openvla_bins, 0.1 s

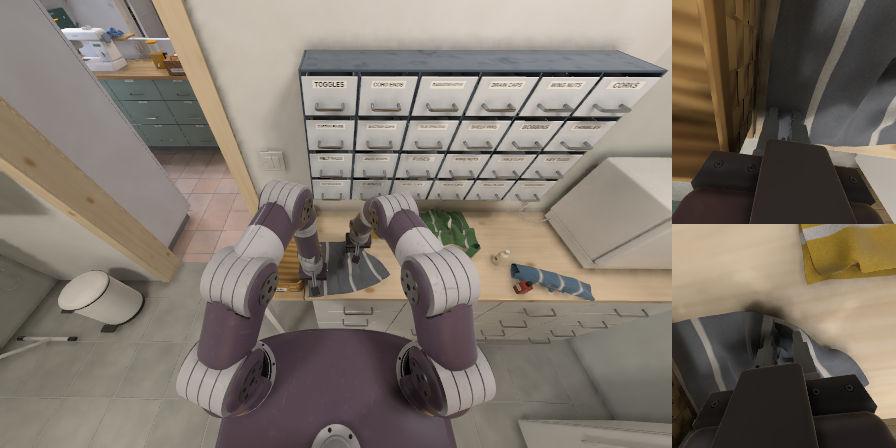R 85 106 942, 1 45 89, 100 -2 0, 26. L -80 226 862, 0 62 78, 100 1 -1, 18. Base. Head 0 52. Camera 831, 0 -62 -78

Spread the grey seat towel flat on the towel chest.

130 128 123 127 127 127 69 128 128 125 128 128 128 67 128 128 128 128 128
